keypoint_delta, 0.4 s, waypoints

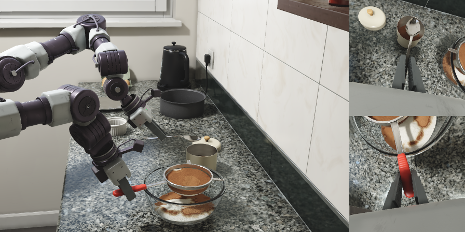R -102 586 948, 37 91 21, 50 0 -87, 22. L -19 556 1250, 67 74 5, 8 0 -100, 9. Camera 669, 1 36 93, 100 -2 0

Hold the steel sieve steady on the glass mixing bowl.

R500500500511500481489500520 L508498499492506511493506494
